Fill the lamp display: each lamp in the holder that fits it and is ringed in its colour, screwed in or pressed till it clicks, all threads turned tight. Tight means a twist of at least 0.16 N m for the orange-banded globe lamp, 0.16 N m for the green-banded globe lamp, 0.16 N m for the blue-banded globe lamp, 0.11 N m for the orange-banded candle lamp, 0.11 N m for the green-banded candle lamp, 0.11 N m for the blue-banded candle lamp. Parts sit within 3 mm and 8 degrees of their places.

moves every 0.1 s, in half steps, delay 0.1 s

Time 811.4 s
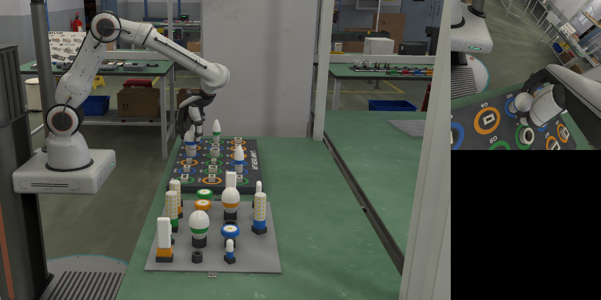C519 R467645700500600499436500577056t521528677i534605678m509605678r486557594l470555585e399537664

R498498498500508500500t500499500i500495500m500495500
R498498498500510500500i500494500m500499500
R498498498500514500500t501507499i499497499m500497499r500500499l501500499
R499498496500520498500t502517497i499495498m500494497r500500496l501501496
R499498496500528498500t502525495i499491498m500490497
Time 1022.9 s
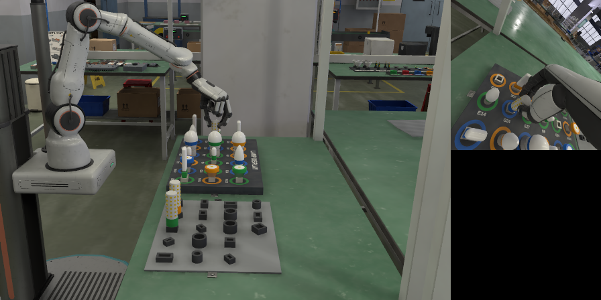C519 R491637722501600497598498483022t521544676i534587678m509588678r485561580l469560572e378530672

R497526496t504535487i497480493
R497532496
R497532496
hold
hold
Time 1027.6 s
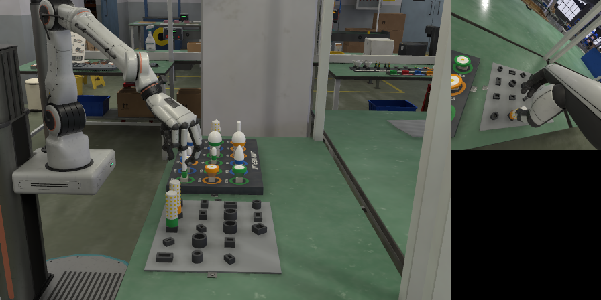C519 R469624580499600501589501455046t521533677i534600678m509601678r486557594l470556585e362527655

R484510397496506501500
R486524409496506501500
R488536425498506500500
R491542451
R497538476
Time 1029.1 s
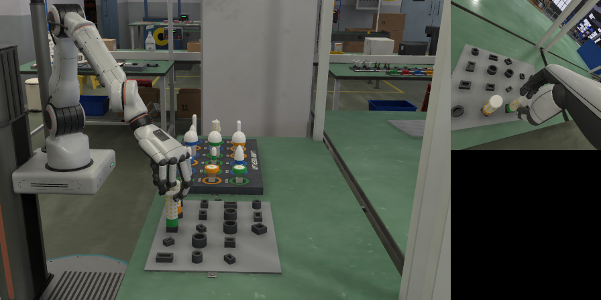C519 R465641554499600500587501450034t522538677i534592678m509595678r486557594l470556585e375530638

R500508502t500504500i500493500m500495500
Rt500504500i500493500m500495500
Rt500499500i500499499m500495500
Ri499500499m500495500
Rt500504499i499495499m500499499
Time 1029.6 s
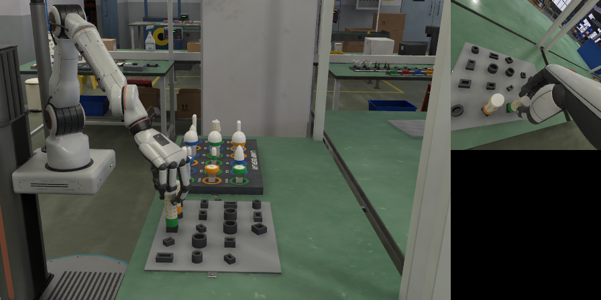C519 R465643554499600500587501450026t521540677i534587678m509587678r486557594l470556585e376531637

Rt500511498i499492499m500499499r500500498l500500498
Rt501515497i499491498m500497498r500500496l501500496
Rt501513497r500500496
Rm500496498r500500496l501501496
R498500502r500500496l501501496
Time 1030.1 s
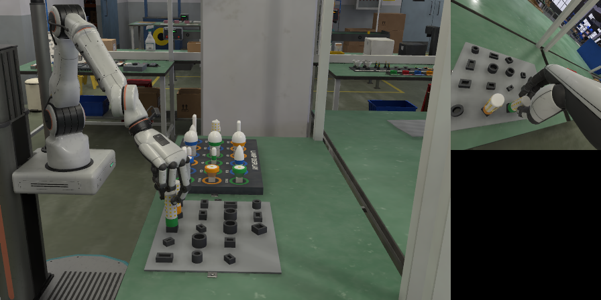C519 R465643554499600500587501450023t521542677i534585679m509587678r486557589l470556581e376531637

R499500504t502513497r500501496
Ri498491497m500495498r500501496l500501497
R498500502r500501496l500501497
Rr500501496l500501497
Rt502514496l500501497
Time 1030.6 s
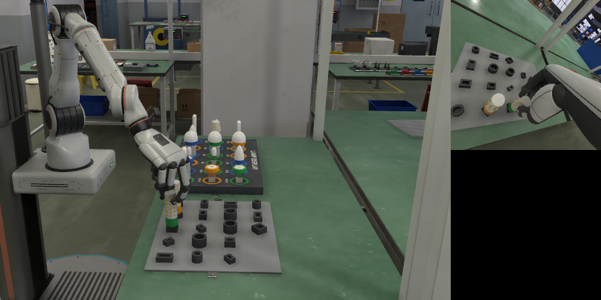C519 R465643554499600500587501450023t521542677i534585679m509587677r486558583l470558575e376531638

R498496502t502518495i498489496m500494497r499502498
R498482502t503524493i497486495m500491496l500501499
R498458500r499502499l500501499
R500430500t503525492i497485495m499491496r500502499
R500408502
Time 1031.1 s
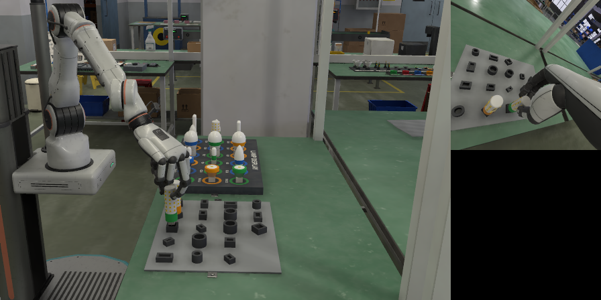C519 R465637554499600500587501450022t521542677i534585678m509586677r486560580l469559573e375530639

R501400508r500501499
R502398518t503524493
R509404539
R516420562
R521450584
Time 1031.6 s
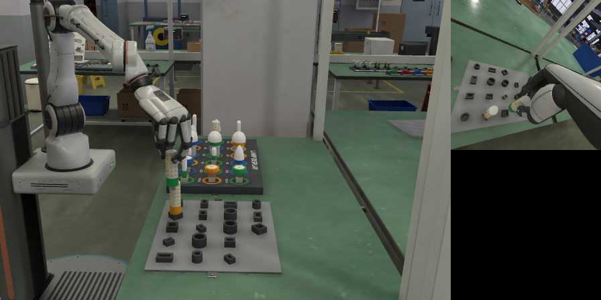C519 R467612560499600499587500450022t521543676i534585679m508586677r486561579l469560572e368528647

R523474598
R524496602
R524506604
R524512604
R524512602502500500500
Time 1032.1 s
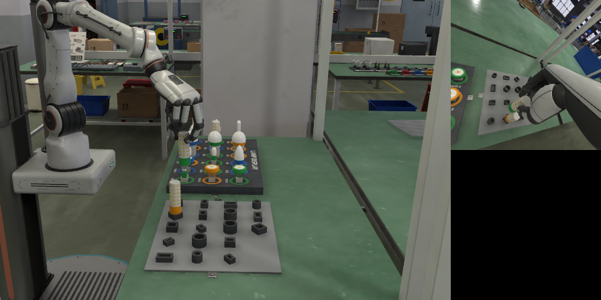C519 R474609589499600499587500450022t521543676i534585679m508586677r486561579l469560572e358526659

R526512604
R526512602
R524514604
R524514604
R524512602
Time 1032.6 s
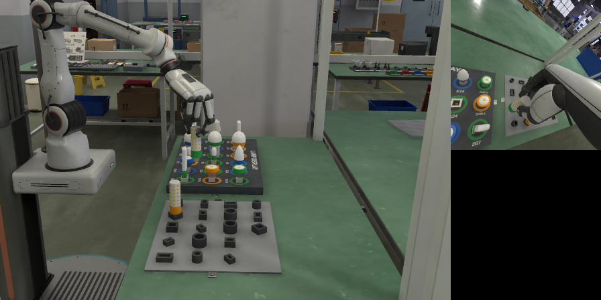C519 R480612614499600498586500450022t521543676i534585679m508586677r486561579l469560572e353527661

R524514602
R526514602
R525520600
R523528600
R520538590
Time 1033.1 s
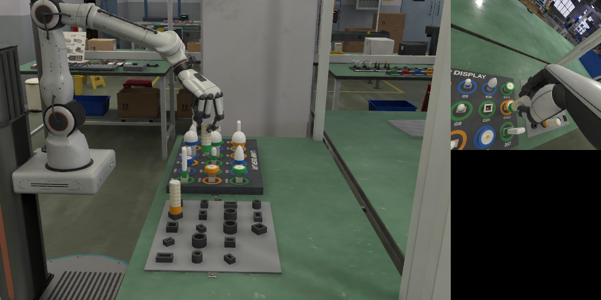C519 R487618645499600498586500450022t521543676i534585679m508586677r486561579l469560572e356526659

R517550570
R513556549t504524493i497484494m500491497
R505550526
R499536508
R498514498
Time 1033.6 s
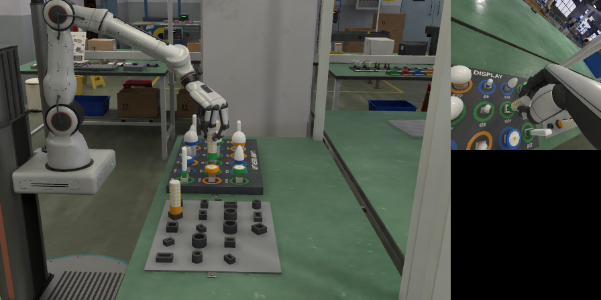C519 R490630657499600499587500450022t522542676i534585678m509586678r486561579l469560572e363527659

hold
hold
hold
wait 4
R499500496
R501504496500500502500
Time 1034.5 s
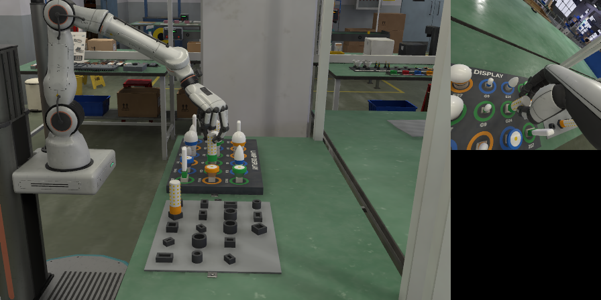C519 R490631657499600499587500450022t522542676i535585678m509586678r486561579l469560572e364527659

R504508497501500504500
R504510497
R502508498
R500508498
R498510500
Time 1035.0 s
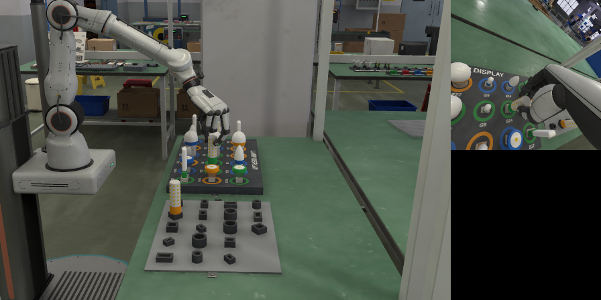C519 R491633656497600499587502450022t522542676i535585678m509586678r486561579l469560572e366527659

R498510500
R498510498
R498510498
R498508498
hold
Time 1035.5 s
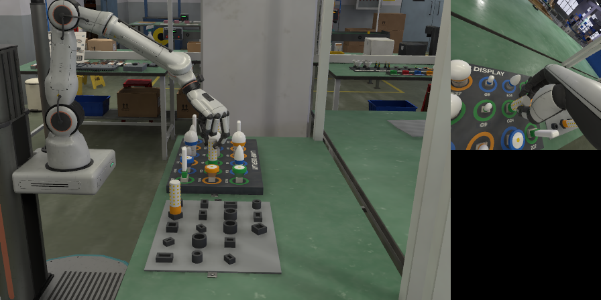C519 R491636656497600499587502450022t522542676i535585678m509586678r486561579l469560572e368527659

R498500500i496483494m500492497
hold
hold
R498508498t504528491i496481493m500490496
R498518498t505535487i496477491m499487494
R498526498t505536487m499486494
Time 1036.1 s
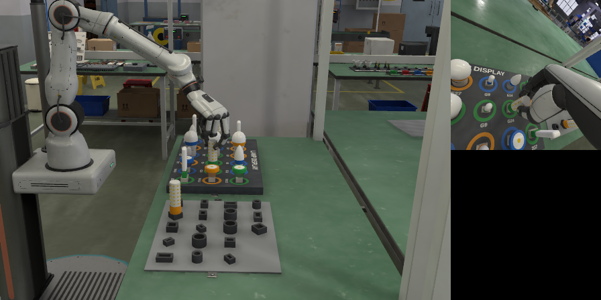C519 R491637656498600499587501450021t522543676i534585678m509586677r486561579l469560572e368527659

R496532499t503537487i496480493m499485493
R496532499i496480493
R496532499
hold
hold
R496512499
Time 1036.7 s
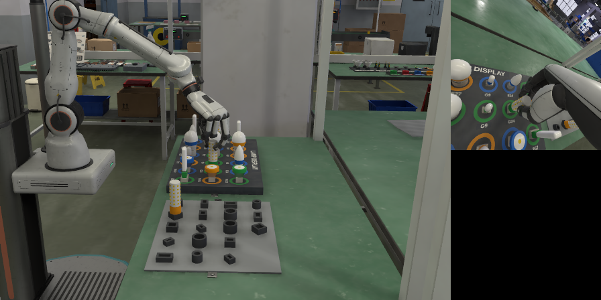C519 R491638656499600500587501450020t521543676i534584678m508586676r486561579l469560572e369527659

R496496499
R496494499
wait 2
R498498498t502519495i498489497m500492497
R498500498t500499500i500499500m500499500
Ri500501500m500501500
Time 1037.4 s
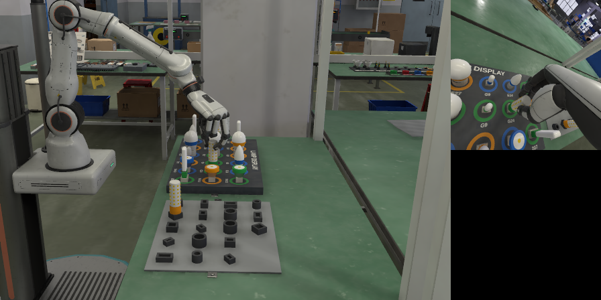C519 R491637656498600499587502450022t521543677i535585679m508587677r486561579l469560572e368527659

Rt500499500i499502500m500502500
Rt500499500i499502500m500502500
Rt500498500i500502500m500502500
Rt500493500i499510499m500508500r500497504l501497503
R498496498t500499500i499506499m500503500r500496505l501497504
R497480496500500498500t500496500i499508499m501506500r500498509l501496505
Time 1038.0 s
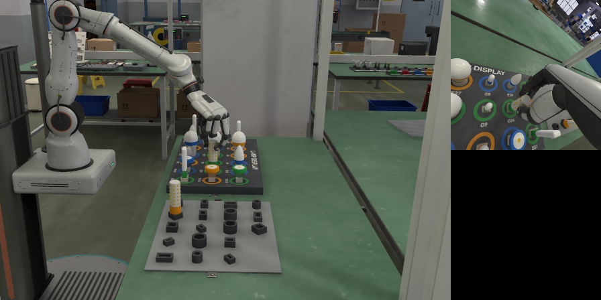C519 R491637656497600499587502450032t521538677i535591679m508592677r486560581l469559573e368527659

R495460491499500496500t500495500i500506500m501507501r500499507l501499507
R487448465t500495500m501506500r500499505
R479452436t500498500i500502500r500500503l500501504
R473468415r500500503l500500503
R470484407r500500503
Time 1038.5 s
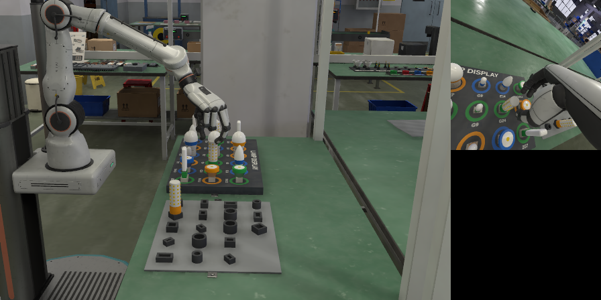C519 R488627646499600499587500450047t521533677i534601678m509600678r486557591l469556582e359526658

R469494403
R469502401
R469504403
R469504403
R469504403
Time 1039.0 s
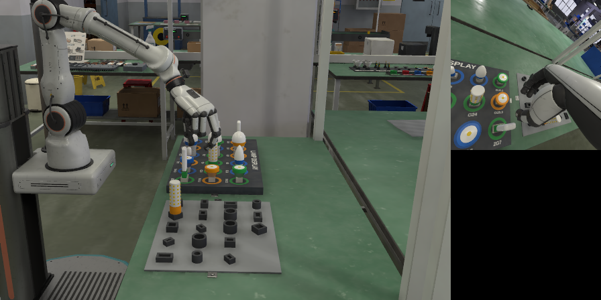C519 R481627623499600500587501450046t521533677i534601678m509601678r486557593l469556584e355527659

R469506401
R469504399
R469504403
R469506403
R467510405
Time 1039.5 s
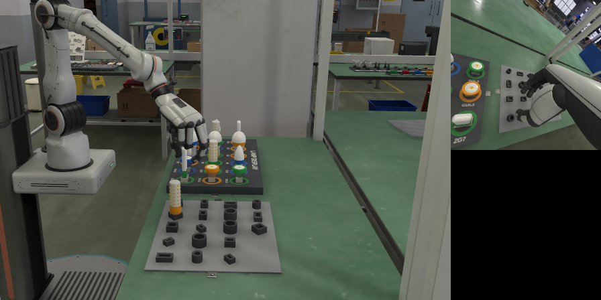C519 R472628596499600501587501450046t521533677i534601678m509601678r486557593l469556584e359526658

R470514411
R476520428
R484524452
R491526475
R497518492
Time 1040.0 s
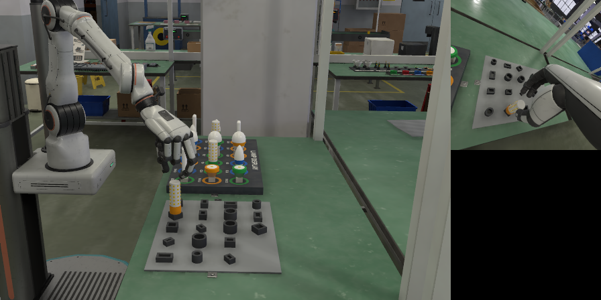C519 R466633575499600501587501450046t521533677i534601678m509601678r486557594l469556584e365527652

R498506498
hold
hold
hold
hold
R500500502
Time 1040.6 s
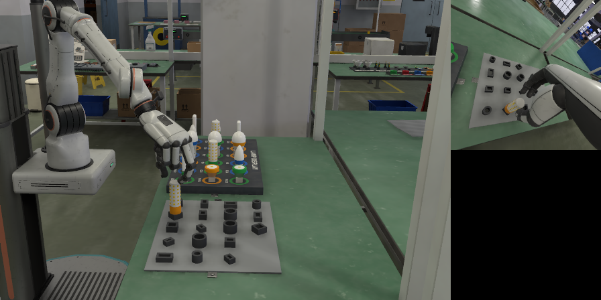C519 R465635574499600500587501450046t521533677i534601678m509601678r486557594l469556584e366527651

R501500504
hold
hold
hold
R500516500t500506500i500495500m500496500
R500532500
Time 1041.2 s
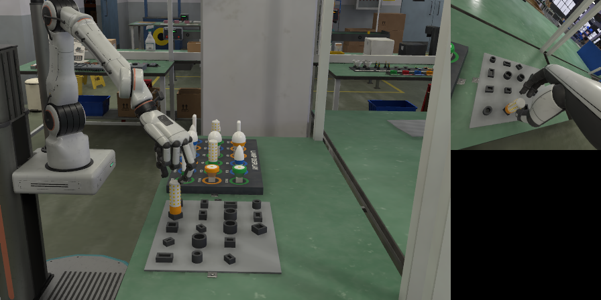C519 R465635574499600500587501450046t521533677i534601678m509601678r486557594l469556584e366527651

R498538500t500505500i500494500m500496500
R498530500t500504500i500494500m500496500
R498520502t500504500i500494500m500496500
Rt500505500i500494500m500496500
Rt500504500i500494500m500496500
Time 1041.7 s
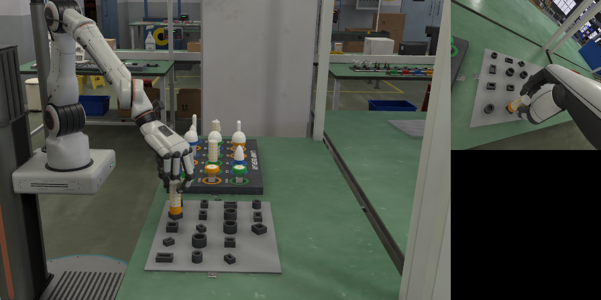C519 R465643574499600500587501450030t521541677i534591678m509594678r486557594l469556584e369528649

Rt500499500i500499500m500496501
Rm500496500
R498500500t500503499i499497499m499500500
Rt501510498i499494499m500499499r500500499l501500499
Rt501514497i499492498m500497498r500500496l501501496
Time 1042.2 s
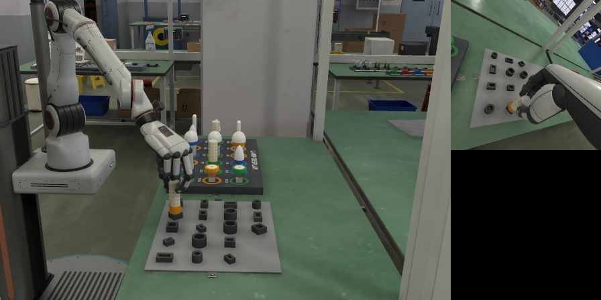C519 R465643574499600500587501450026t521541677i534588678m509589678r486557594l469556584e369528649

R500496500t501514497i499492498m500495498
R500482500t501517495i498490497m499493497r500500496l501501496
R500462500r500500496l501501497
R498434500t502518495i498489497m500492497r500500496l500501497
R498410502t502519495i498488497m500491497r500501496l500501497
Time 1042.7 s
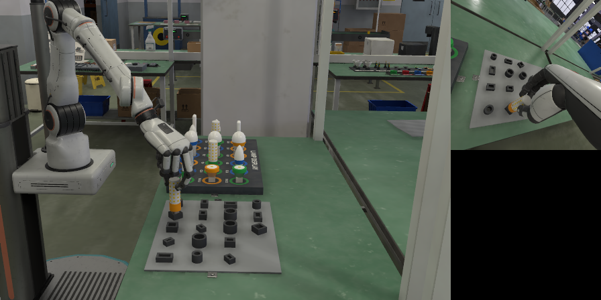C519 R466640574499600500587501450023t521544676i534587678m508589677r486557588l470557579e368527650

R501396506t503521494i498487496r500501496l500501497
R504394516500498500500t503524493i498486496m499489496r500501496l500501497
R511398537500494500500i498486495r499501497l500501497
R516412558500490502500r499501497
R523436580502488502500r499502498
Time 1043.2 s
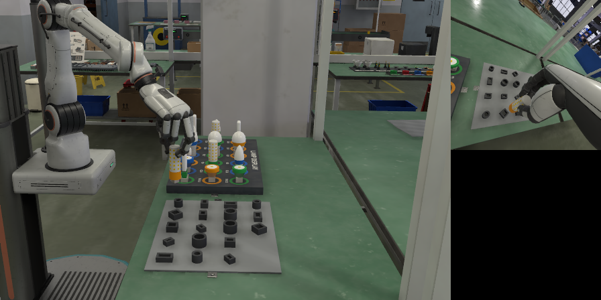C519 R467614578500600499587500451022t521545677i534586679m508589678r486558582l469559574e360526658

R526456593502486500500
R530474605502484500500
R530488605502484500500m500490496r500502499
R530496607502484500500
R531494609502484500500
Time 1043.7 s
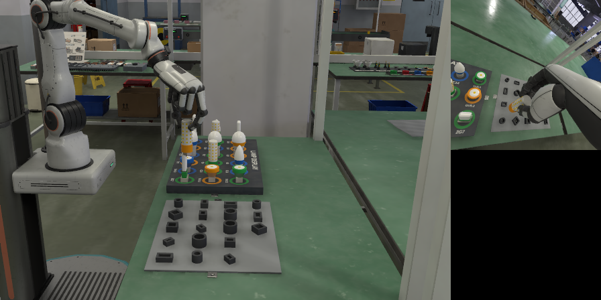C519 R474603602499600499593500463022t520544677i534586678m508589678r486560580l469559573e352527662

R528496607502484500500
R530496607502484500500
R530496605502484500500
R530496607504484499500
R531496609504482499500
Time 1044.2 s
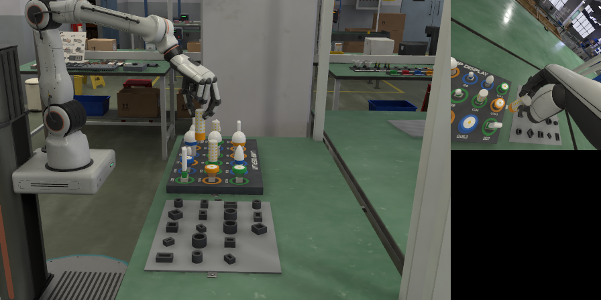C519 R482602631499600498597500476022t520544677i534586678m508589678r486561579l469559573e349527661

R530496607502482500500
R530496607502484500500
R530496605504484499500
R530494607504484497500
R530496605504484499500
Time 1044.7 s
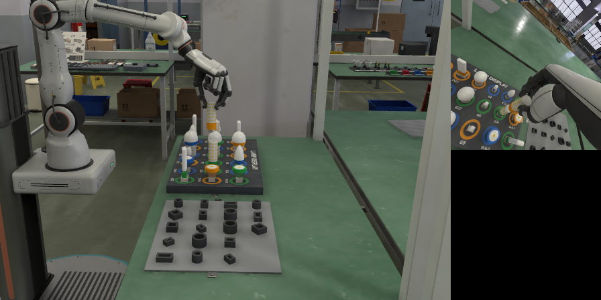C519 R490601660499600498600501491022t520544677i534586678m508589678r486561579l469559573e354527658

R530496605504484499500
R530496605502484500500
R528496605502484498500
R528496603504484497500
R530496605504484499500
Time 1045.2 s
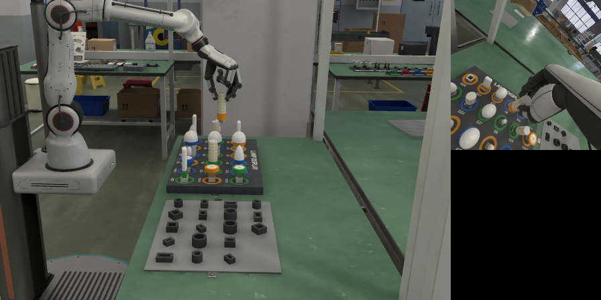C519 R499600689499600498600501506022t520544677i534586678m508589678r486561579l469559573e365527660

R530496603502484500500
R530496603502484498500t504524493
R530496603504484497500
R530500605504484499500
R528510601502484500500
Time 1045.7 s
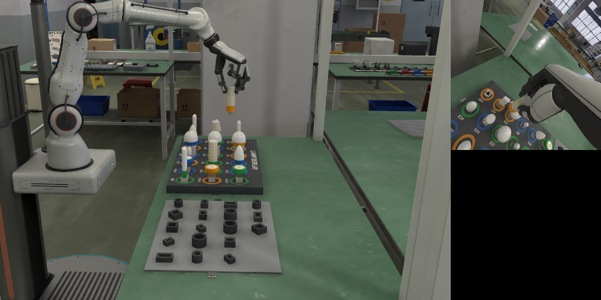C519 R507599718499600498598501521022t521545677i534586678m508589678r486561579l469559573e380529667

R527528595502486498500
R523550586504488497500
R518576560504490497500
R511592537504494497500
R504594516
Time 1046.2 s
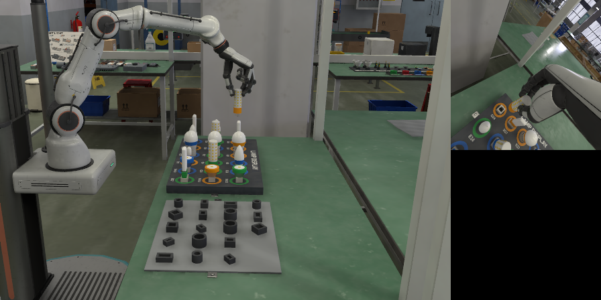C519 R514610742499600498594501533022t521545677i534586678m508589678r486561579l469559573e394536677

R501586504
R497568496
R497546494
R499520496
R500504498500498500500
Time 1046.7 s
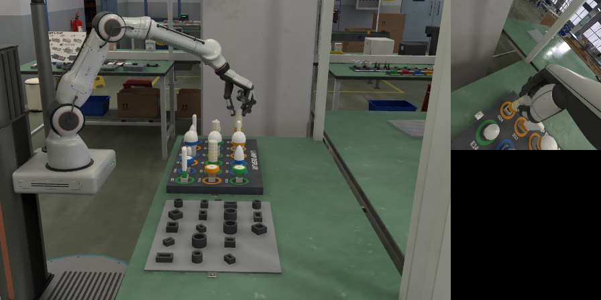C519 R514631744500600499594501534022t521545677i534586678m508589678r486561579l469559573e397538680

Rt504524493i497486495
hold
R497498496
Rt504517495i497489496m500493497l500500499
R498500498
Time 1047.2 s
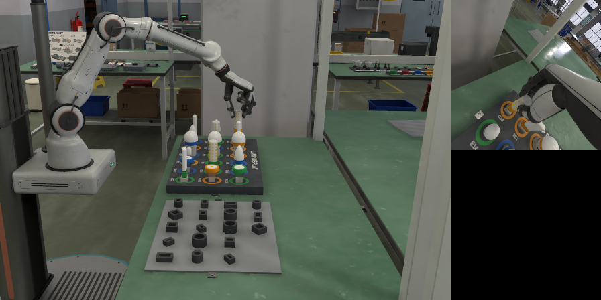C519 R514632744500600499594501535022t521544677i534586678m508589678r486561579l469559572e398538680

R498504500
R498508502
R498508500
R498508498
R498508498
